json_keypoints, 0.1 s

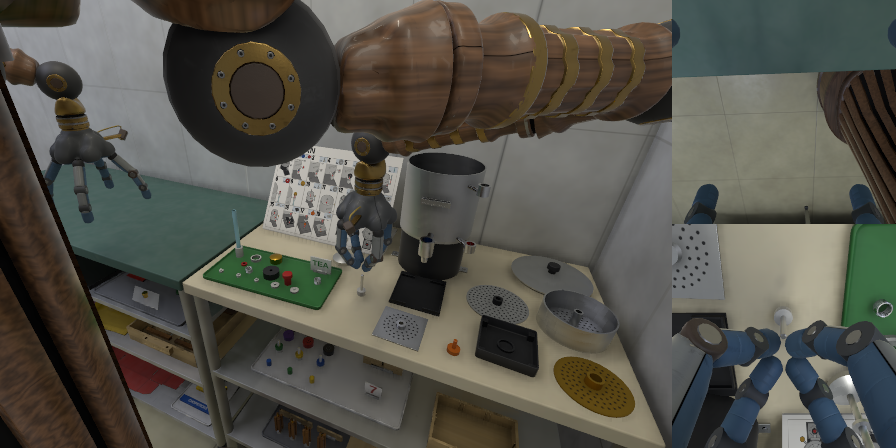R 491 -213 102, 0 0 -100, 71 71 0, 13, tips 0 -18 177, 16 0 176, 0 15 176, -15 -1 176. L 354 475 189, 1 0 -100, 68 -74 0, 195, tips 0 110 179, 110 0 179, 0 -110 179, -110 0 179. Base. Camera -147 -403 548, 82 34 -46, 39 -92 2
{"right": {"points": [490.4, -213.1, 222.0, 478.7, -224.5, 101.9, 502.4, -200.9, 102.0], "thumb": [0.0, -17.8, 177.3], "index": [15.7, -0.4, 176.2], "middle": [0.5, 15.2, 176.4], "ring": [-14.9, -0.5, 176.3]}, "left": {"points": [353.0, 474.4, 308.5, 426.9, 395.5, 188.9, 281.1, 554.0, 188.2], "thumb": [0.0, 109.8, 178.8], "index": [109.8, 0.0, 178.8], "middle": [0.0, -109.8, 178.8], "ring": [-109.8, 0.0, 178.8]}, "base": [0.0, 0.0, 0.000]}

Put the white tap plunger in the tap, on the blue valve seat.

{"right": {"points": [491.1, -212.8, 215.5, 477.6, -225.9, 95.4, 504.8, -198.7, 95.6], "thumb": [0.0, -20.1, 179.2], "index": [19.6, 0.1, 178.9], "middle": [-0.5, 19.4, 179.2], "ring": [-19.9, -0.5, 179.0]}, "left": {"points": [353.5, 474.3, 308.4, 427.3, 395.4, 188.7, 281.5, 554.0, 188.1]}, "base": [0.1, 0.0, 0.000]}
